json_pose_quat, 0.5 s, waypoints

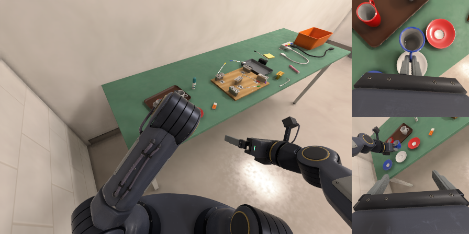R 330 -219 285, 66 36 -65, 17 -92 -34, 110. L 597 25 89, 48 -5 -88, -12 -99 -1, 5. Camera 48 3 741, 64 3 -77, 5 -100 0
{"right": {"position": [0.330, -0.219, 0.285], "rotation": [0.193, -0.909, -0.016, -0.369], "gripper": 0.110}, "left": {"position": [0.597, 0.025, 0.089], "rotation": [0.012, 0.967, -0.058, 0.248], "gripper": 0.005}}

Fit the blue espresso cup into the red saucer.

{"right": {"position": [0.330, -0.220, 0.285], "rotation": [0.193, -0.909, -0.017, -0.369]}, "left": {"position": [0.633, -0.064, 0.082], "rotation": [0.035, 0.958, -0.142, 0.248], "gripper": 0.000}}
